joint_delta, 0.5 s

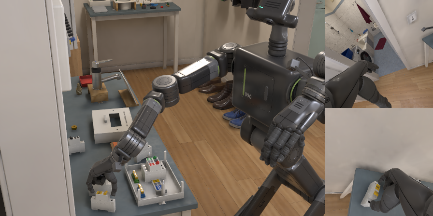R joints 80 -1 -93 39 47 -78 91, 662 -75 80, -1 0 -100, 73 -68 -1, 38, tips 15 10 124, 15 83 125, 6 43 74, -10 41 66, -21 39 60. L joints 96 74 -46 98 83 -104 19, 410 445 446, 0 0 -100, -100 0 0, 96, tips 15 12 123, 21 -106 124, 4 -106 125, -13 -107 122, -28 -104 102. Torso joints 315. Base. Camera 1104 1034 991, -47 -76 -45, -86 52 1

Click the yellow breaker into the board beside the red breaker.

R482489498475489520501499t500501500i500499500m500500500r500499500l500500500 B500500500
